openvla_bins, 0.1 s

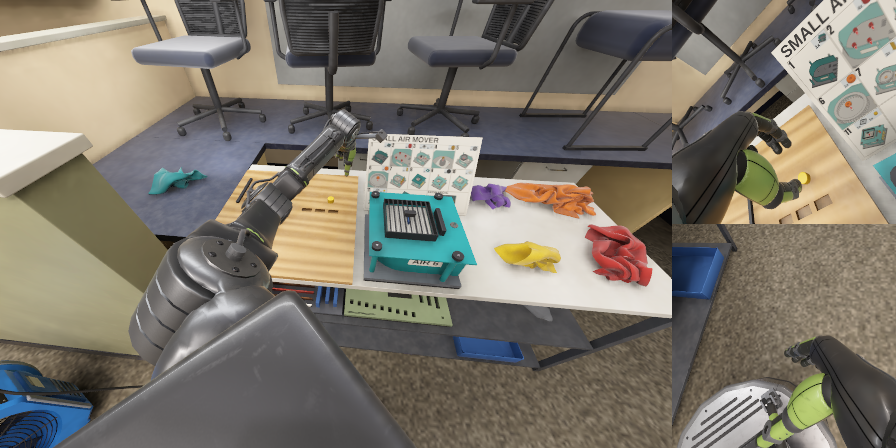R 259 782 531, -32 1 95, 83 47 28, 96, tips 15 -12 123, 21 106 124, 4 106 125, -13 107 122, -28 104 102. L 41 -200 815, -4 67 74, -10 73 -67, 42, tips 15 -18 124, 24 -76 126, 6 -75 125, -10 -40 66, -21 -39 59. Base. Head 50 47. Camera 1424, 0 -69 -73

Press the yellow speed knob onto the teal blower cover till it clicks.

128 128 128 128 128 128 255 128 128 128 128 128 128 128 128 128 128 128 128 128 128 128 120 134 141 127 128 127 111 128 128 128 128 128 128 128 128 128 128 128 128 128 128 128 128 128 128 128 128
